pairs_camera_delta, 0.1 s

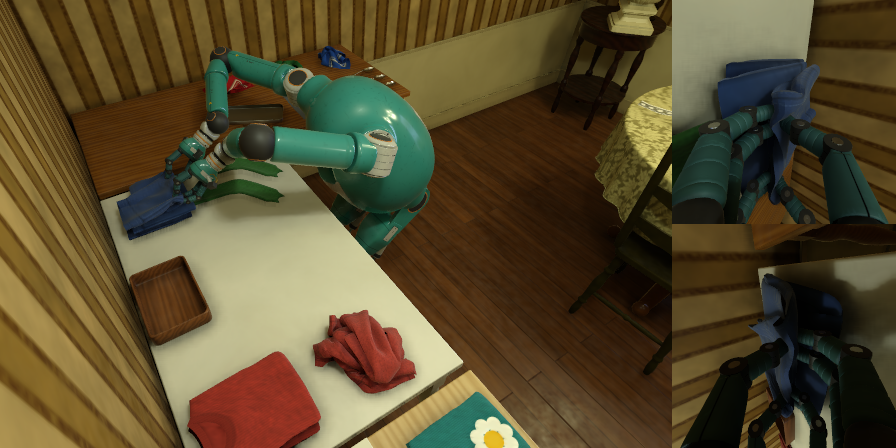R -543 -157 1429, -67 74 -2, 44 42 79, 3, tips 0 -2 144, 12 19 144, -12 17 147. L -493 -89 1360, -77 63 9, -44 -42 -79, 0, tips 0 3 143, 12 -16 144, -12 -13 148. Base. Camera 958, -1 -71 -71

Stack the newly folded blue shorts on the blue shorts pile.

R: position x=+0 y=-1 z=+0 rotation rx=+0.1 ry=+0.1 rz=-0.1 grip=-3 thumb thumb_x=+0 thumb_y=+3 thumb_z=-5 index index_x=+0 index_y=-3 index_z=-1 middle middle_x=+0 middle_y=-9 middle_z=-4 | L: position x=+0 y=-1 z=-1 rotation rx=-0.1 ry=-0.1 rz=+0.0 grip=-1 thumb thumb_x=+0 thumb_y=-1 thumb_z=-3 index index_x=+0 index_y=+2 index_z=-1 middle middle_x=+0 middle_y=+8 middle_z=-5 | base forward=+0 left=+0 turn_left=+0.0
